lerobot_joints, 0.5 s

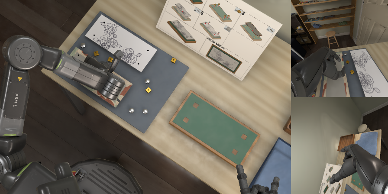R joints 39 100 18 129 -100 80 -25, 384 -372 524, 90 42 -15, 32 -85 -42, 72, tips 15 -12 123, 16 105 124, 6 44 75, -10 40 66, -21 39 60. L joints 118 25 -133 109 -104 93 11, 495 246 131, 49 12 -86, 20 -98 -2, 20, tips 15 -22 124, 16 -71 125, 7 -44 74, -10 -40 66, -22 -39 60. Torso joints 269. Base. Camera 165 -166 1498, 22 14 -97, 57 -82 1
{"right_j1.pos": 38.8, "right_j2.pos": 100.3, "right_j3.pos": 18.3, "right_j4.pos": 128.9, "right_j5.pos": -99.7, "right_j6.pos": 80.4, "right_j7.pos": -24.9, "right_grip.pos": 75, "right_thumb_x.pos": 15.1, "right_thumb_y.pos": -12.3, "right_thumb_z.pos": 123.0, "right_index_x.pos": 15.6, "right_index_y.pos": 105.5, "right_index_z.pos": 123.8, "right_middle_x.pos": 6.0, "right_middle_y.pos": 43.6, "right_middle_z.pos": 74.6, "right_ring_x.pos": -10.1, "right_ring_y.pos": 40.0, "right_ring_z.pos": 65.8, "right_little_x.pos": -21.0, "right_little_y.pos": 38.9, "right_little_z.pos": 59.8, "left_j1.pos": 118.3, "left_j2.pos": 24.6, "left_j3.pos": -132.8, "left_j4.pos": 108.8, "left_j5.pos": -104.1, "left_j6.pos": 93.4, "left_j7.pos": 11.3, "left_grip.pos": 21, "left_thumb_x.pos": 15.1, "left_thumb_y.pos": -22.5, "left_thumb_z.pos": 124.4, "left_index_x.pos": 15.7, "left_index_y.pos": -70.9, "left_index_z.pos": 125.2, "left_middle_x.pos": 6.6, "left_middle_y.pos": -43.9, "left_middle_z.pos": 74.5, "left_ring_x.pos": -9.7, "left_ring_y.pos": -39.7, "left_ring_z.pos": 65.9, "left_little_x.pos": -21.5, "left_little_y.pos": -38.9, "left_little_z.pos": 60.1, "t1.pos": 269.2, "forward.pos": 0.0, "left.pos": 0.0, "turn_left.pos": 0.0}

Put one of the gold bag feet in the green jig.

{"right_j1.pos": 38.8, "right_j2.pos": 100.4, "right_j3.pos": 18.3, "right_j4.pos": 128.8, "right_j5.pos": -99.7, "right_j6.pos": 80.4, "right_j7.pos": -25.0, "right_grip.pos": 75, "right_thumb_x.pos": 14.9, "right_thumb_y.pos": -12.0, "right_thumb_z.pos": 123.1, "right_index_x.pos": 15.7, "right_index_y.pos": 105.7, "right_index_z.pos": 124.2, "right_middle_x.pos": 6.2, "right_middle_y.pos": 43.1, "right_middle_z.pos": 75.2, "right_ring_x.pos": -10.3, "right_ring_y.pos": 40.5, "right_ring_z.pos": 66.1, "right_little_x.pos": -21.5, "right_little_y.pos": 39.0, "right_little_z.pos": 60.3, "left_j1.pos": 109.2, "left_j2.pos": 24.3, "left_j3.pos": -131.0, "left_j4.pos": 102.5, "left_j5.pos": -110.5, "left_j6.pos": 92.9, "left_j7.pos": 10.8, "left_grip.pos": 14, "left_thumb_x.pos": 15.2, "left_thumb_y.pos": -28.3, "left_thumb_z.pos": 123.9, "left_index_x.pos": 15.3, "left_index_y.pos": -65.0, "left_index_z.pos": 124.8, "left_middle_x.pos": 6.1, "left_middle_y.pos": -43.9, "left_middle_z.pos": 73.9, "left_ring_x.pos": -9.7, "left_ring_y.pos": -40.7, "left_ring_z.pos": 65.4, "left_little_x.pos": -21.5, "left_little_y.pos": -38.9, "left_little_z.pos": 59.1, "t1.pos": 268.9, "forward.pos": 0.0, "left.pos": 0.1, "turn_left.pos": 0.0}
